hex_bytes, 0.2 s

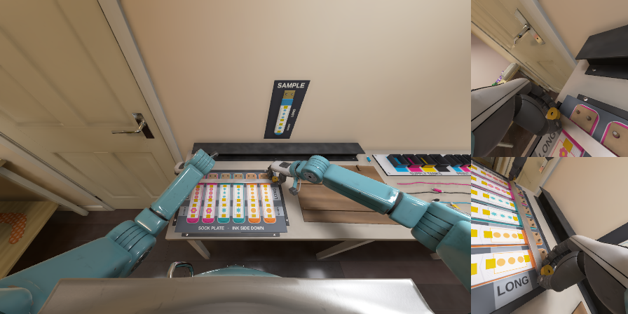R 173 595 370, -2 100 4, -61 -4 79, 20, tips 16 29 125, 24 63 126, 6 65 126. L -209 593 373, -4 100 2, 92 5 -39, 22, tips 15 -27 124, 24 -64 126, 7 -64 126. Base. Head 0 50. Camera 629, 0 77 64, 100 0 0

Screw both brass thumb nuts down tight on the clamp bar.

7F88017FB7FC80C660F218018587E37F47DF7F38007E17E77FC8048057FD7EC65AEED8077B07E97FB8187EF8008107ED800800800800800
